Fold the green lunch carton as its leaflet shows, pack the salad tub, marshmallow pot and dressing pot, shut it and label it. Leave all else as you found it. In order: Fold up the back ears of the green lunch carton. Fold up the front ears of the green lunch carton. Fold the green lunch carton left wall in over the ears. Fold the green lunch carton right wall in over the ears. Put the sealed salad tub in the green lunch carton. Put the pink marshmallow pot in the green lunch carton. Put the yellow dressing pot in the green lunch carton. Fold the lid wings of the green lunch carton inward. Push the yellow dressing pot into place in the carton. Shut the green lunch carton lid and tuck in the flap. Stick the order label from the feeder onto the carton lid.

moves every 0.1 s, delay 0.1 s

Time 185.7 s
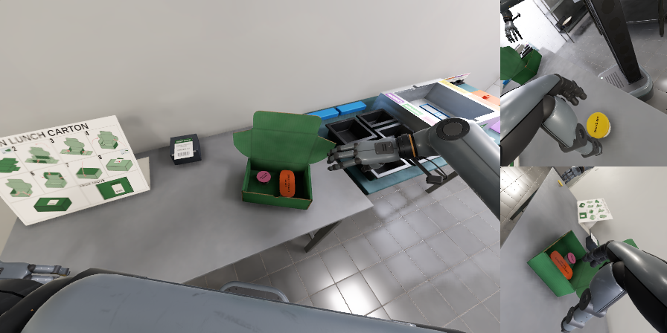C552 R575615336481593532402480501096t517487622i529605624m506607624r482607621e621580237 L361643260500600500400500496078t516501623i528406625m506406625r483406621e391577196 E508552

L500500501
hold
hold
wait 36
L499509499t500497500i500502500m500502500r500503500
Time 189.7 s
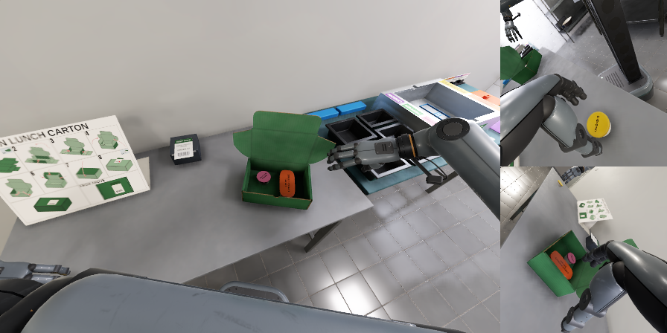C552 R575615336481593532402480501096t517487622i529605624m506607624r482607621e620580237 L361643260500600500400500496078t516501623i528406625m506406625r483406621e390577196 E508552

L499518498t500491500i499508500m500508500r501508500
L499521499t500488500i499512500m500512500r501512500
L499520499t500488500i499511500m500512500r501512500
L499520498t500489500i499511500m500512500r501512500
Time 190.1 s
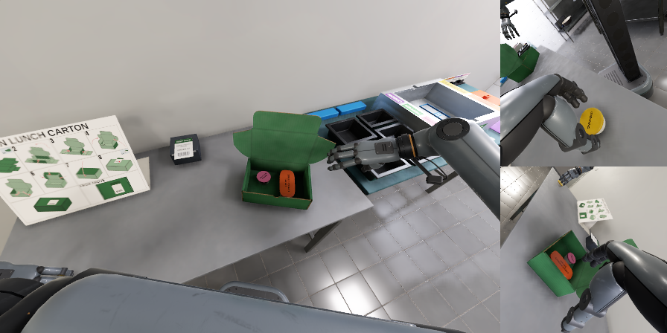C552 R575615336481593532402480501096t517487622i529605624m506607624r482607621e621580237 L361651260500600500400500496060t516492624i527415625m506415625r484415621e390580198 E508552

L499519498t500489500i499512500m500512500r501512500
L500512499t500490500i499511500m500500499r501511500
Lt501500500i500499500m500501499r500503500
L500501500500501500500t501495499i500499499m500501499
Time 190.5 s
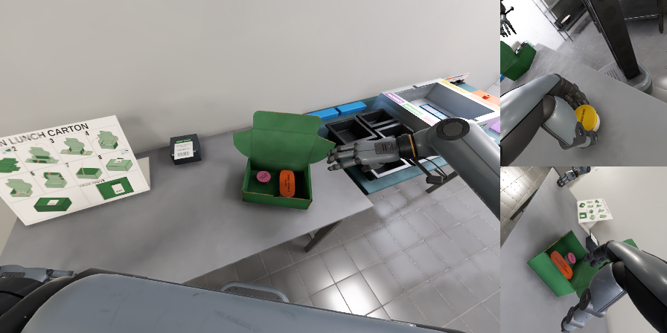C552 R575615336481593532402480501096t517487622i529605624m506607624r482607621e620580238 L360657259500600500400500496044t516484624i526426625m506422625r485429621e391582199 E508552

Lt501494499i500501499m500505499
Li500503499m500504499
Lt500491499i500506499m500507499r500502500
Lr500504500
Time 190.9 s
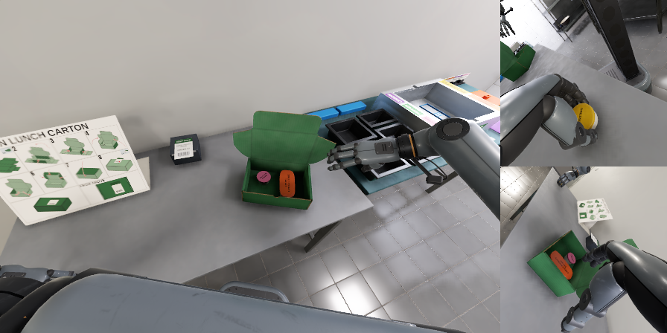C552 R575615336481593532402480501096t517487622i529605624m506607624r482607621e620580237 L361657259500600500400500497043t517483623i526425624m506423624r485427621e391583199 E508552

hold
Lt500491499
Lm500506499
Li500504500
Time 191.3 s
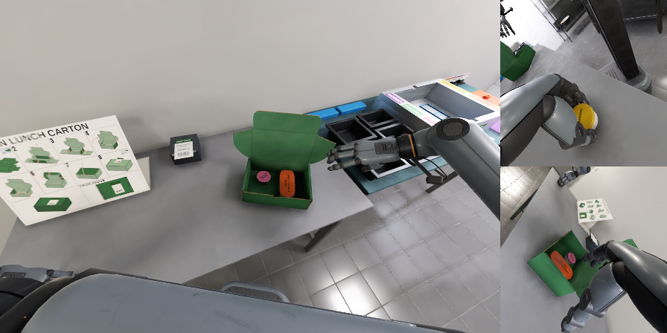C552 R575615336481593532402480501096t517487622i529605624m506607624r482607621e621580237 L361657259500600500400500497041t517483623i526426624m506423625r485431621e391583199 E508552

L500499500
L500494500
L500490500
L500492500
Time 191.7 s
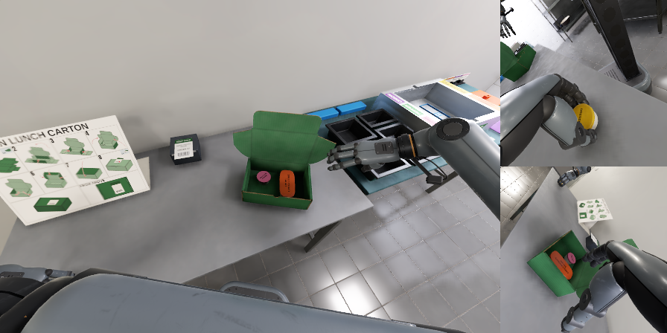C552 R575615336481593532402480501096t517487622i529605624m506607624r482607621e621580237 L360655259500600500400500497041t516483623i526427624m506424625r485431621e391582199 E508552

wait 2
L500500500
hold
L501490501
L504470502
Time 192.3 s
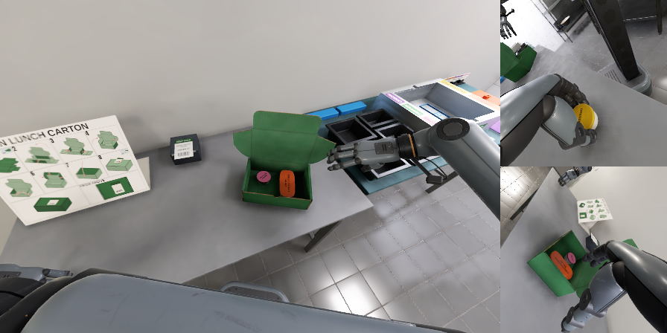C552 R575615336481593532402480501096t517487622i529605624m506607624r482607621e621580237 L360654259500600500400500497041t516483623i526427624m506424625r485431621e391581199 E508552

L506455503
L508451504
L515461508e500486492
L529481516500501500500
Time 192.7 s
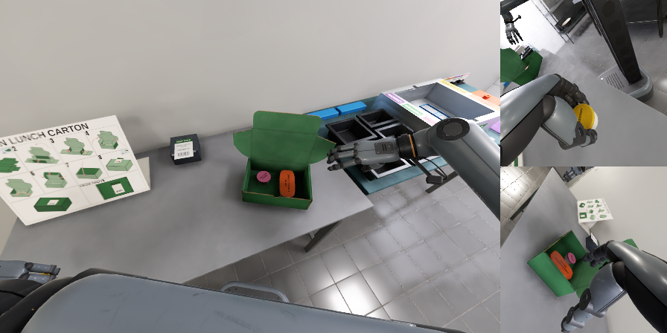C552 R575615336481593532402480501096t517487622i529605624m506607624r482607621e620580238 L363637260500600500400500497041t516483623i526427624m506424625r485431621e391576195 E508552

L540496523500502500500
L544500525500502499500
L545500524
L544501523500501500500
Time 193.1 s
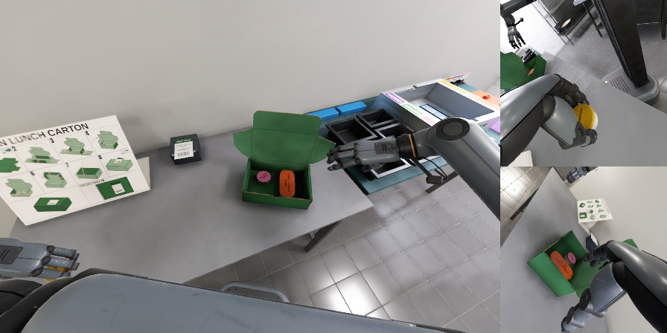C552 R575615336481593532402480501096t517487622i529605624m506607624r482607621e621580237 L378632269500600500400500499041t516483623i526427624m506424625r485431621e391576194 E508552

L544501524500502500500
L544500524
L544500524501502499500
L544500524e491505517
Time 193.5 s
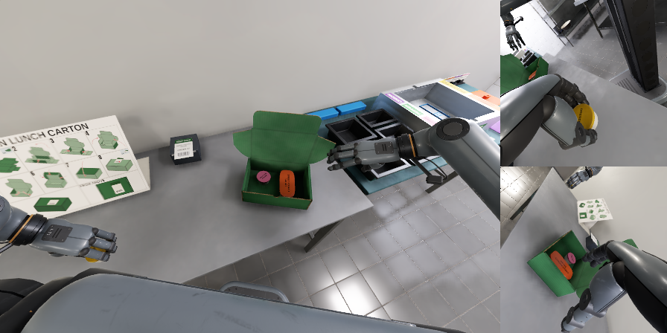C552 R575615336481593532402480501096t517487622i529605624m506607624r482607621e620580238 L398632279499600499400499501041t516483623i526427624m506424625r485431621e390579198 E508552

L544500524500502499500
L544500524500502500500
L544500525
L544500525
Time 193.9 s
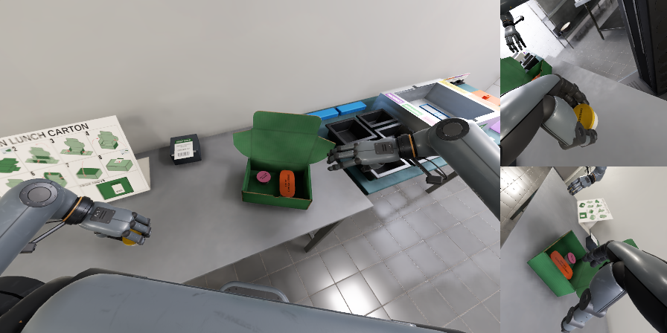C552 R575615336481593532402480501096t517487622i529605624m506607624r482607621e620580238 L418633290500600499400500504041t516483623i526427624m506424625r485431621e385582207 E508552

L543501524501501499500
L543501524
L544501525
L544501525
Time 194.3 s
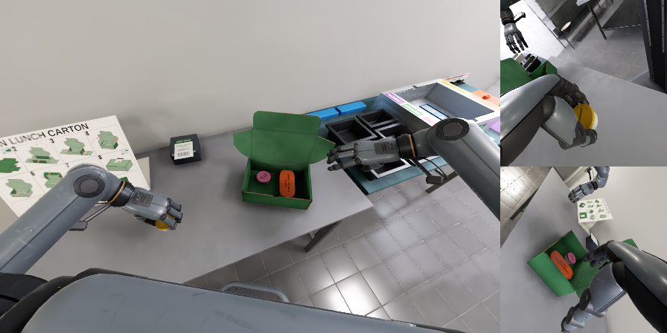C552 R575615336481593532402480501096t517487622i529605624m506607624r482607621e620580237 L437633300500600500400500506041t516483623i526427624m506424625r485431621e381586223 E508552

L544501525
L544501525
L544501525
L544502525e518520545
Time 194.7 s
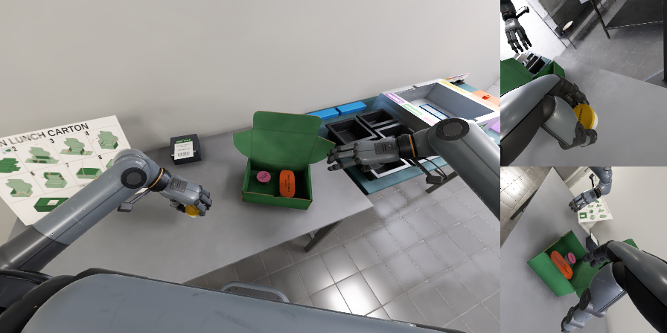C552 R575615336481593532402480501096t517487622i529605624m506607624r482607621e620580237 L457633310500600500400500506041t516483623i526427624m506424625r485431621e381591243 E508552

L545501525e523521543
L545501525501499500500e527519542
L544501525e530516540
L544501524
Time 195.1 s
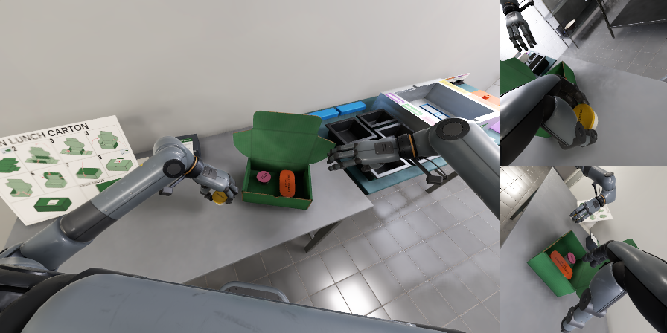C552 R575615336481593532402480501096t517487622i529605624m506607624r482607621e620580237 L476634321500600500400500505041t516483623i526427624m506424625r485431621e391599263 E508552

L545501524
L545502525500500499500
L545502525
L544501525
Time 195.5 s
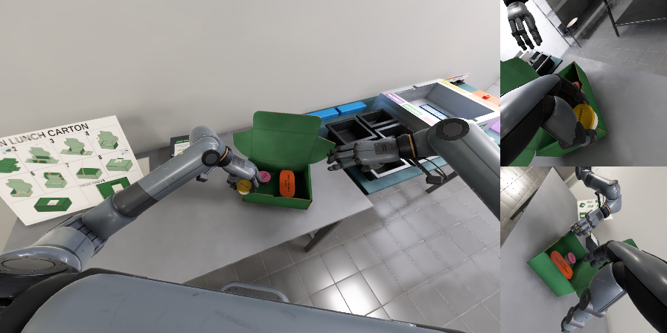C552 R575615336481593532402480501096t517487622i529605624m506607624r482607621e620580237 L496634331500600500400500505041t516483623i526427624m506424625r485431621e405604280 E508552

L536509520
L520525510
L506537503
L499541500
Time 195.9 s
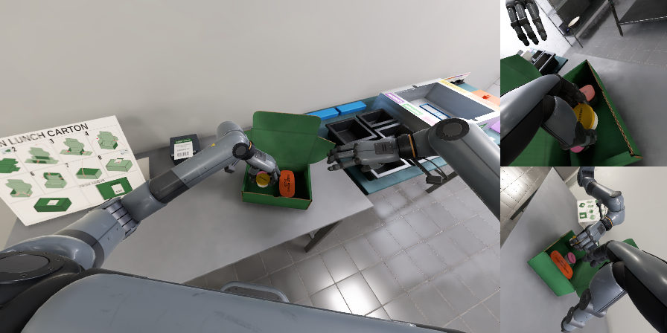C552 R575615336481593532402480501096t517487622i529605624m506607624r482607621e620580237 L510639339500600500400500505041t516483623i526427624m506424625r485431621e417605288 E508552

L499537499
L499529499
L500518500
hold
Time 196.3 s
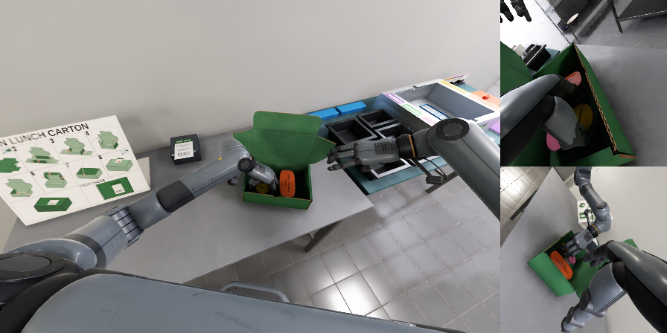C552 R575615336481593532402480501096t517487622i529605624m506607624r482607621e621580237 L511655339500600500400500505041t516483623i526427624m506424625r485431621e420608285 E508552

Li500504499m500506499r500502500
hold
Li500503500
L500501500t500494499i500502500m500504499
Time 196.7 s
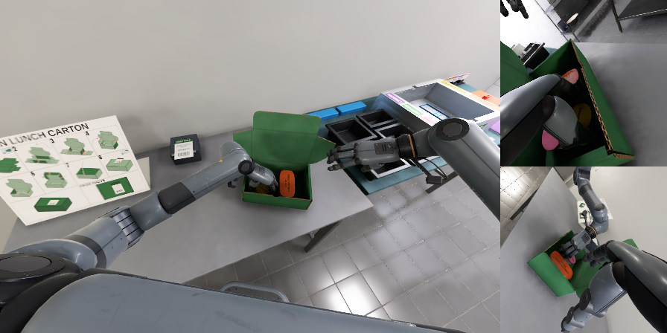C552 R575615336481593532402480501096t517487622i529605624m506607624r482607621e620580237 L511656340500600500400500505038t516481623i526428624m506425625r486432621e420609285 E508552

Lt500498500i500501500m500501500r500499500
Lt500501500i500499500m500499500
Lt500501500m500498500r500497500
Lt500502500i500498500m500498500r500497500
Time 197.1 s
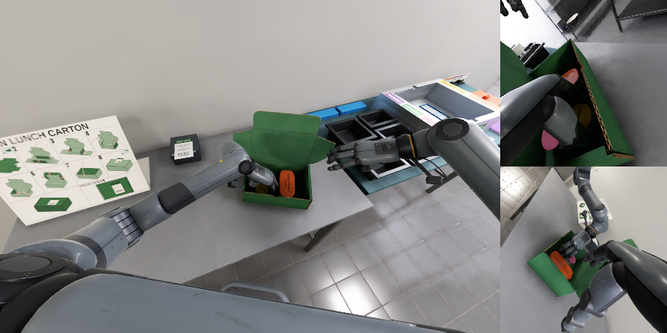C552 R575615336481593532402480501096t517487622i529605624m506607624r482607621e620580238 L511657340500600500400500505041t516483623i526427624m506424625r486432621e420609285 E508552

Lt500502500i500497500m500497500r500496500
Lt500505500i501493500m500495500r499493500
Lt500510500i501487500m500490500r499488500
Lt500513500i501485500m500488500r498482500
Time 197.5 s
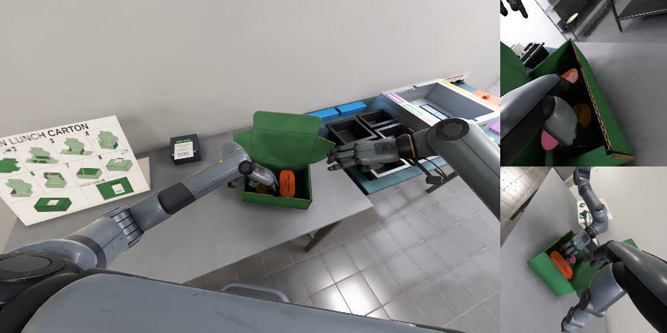C552 R575615336481593532402480501096t517487622i529605624m506607624r482607621e620580237 L511657339500600500400500505048t516486623i526423624m506420625r485426621e420609285 E508552

Lr499486500
Lr499491500
Lt501502500
hold
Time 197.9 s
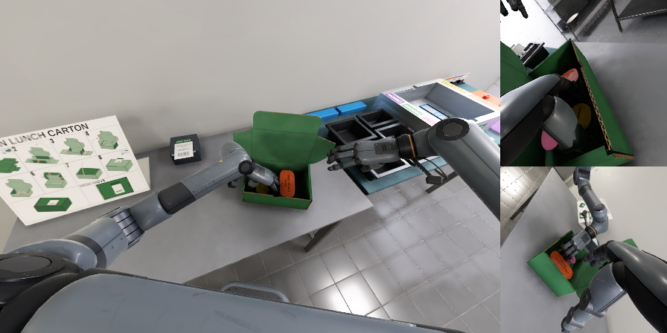C552 R575615336481593532402480501096t517487622i529605624m506607624r482607621e620580237 L511657339500600500400500505072t516498623i528410625m506409625r484409621e420609285 E508552

hold
L500497500
L500486500
L500474500
L500464500
